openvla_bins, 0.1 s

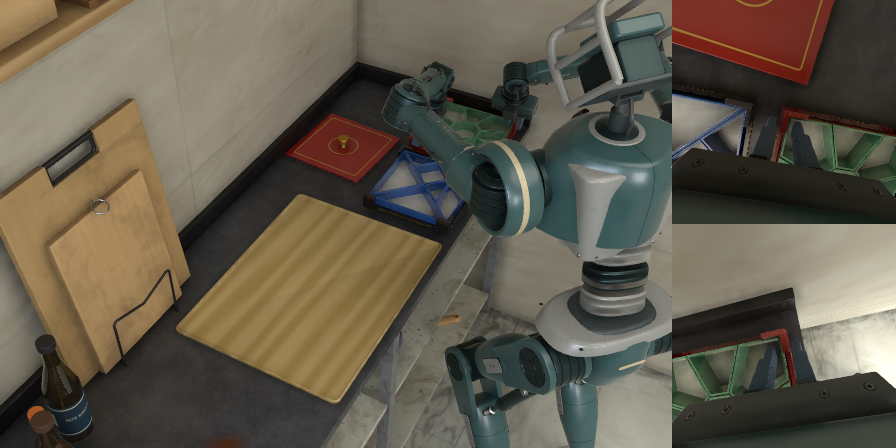R 479 -273 2192, 17 43 89, 88 35 -34, 22. L 217 -226 2138, -16 64 75, 49 -61 62, 23. Base. Camera 1301, 0 -75 -66

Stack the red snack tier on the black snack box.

128 130 130 128 128 128 51 128 131 130 128 128 128 52 128 128 128
